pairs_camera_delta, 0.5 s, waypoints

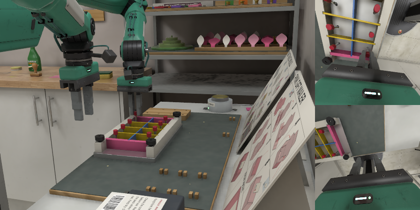R -183 19 872, 4 97 26, -31 26 -92, 40. L -75 22 1212, 3 97 25, -95 -5 31, 13. Base. Camera 1231, -4 -97 -25

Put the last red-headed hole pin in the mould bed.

R: position x=+0 y=+0 z=+0 | L: position x=+0 y=+11 z=+3 grip=-3 | base forward=+0 left=+0 turn_left=+0.0
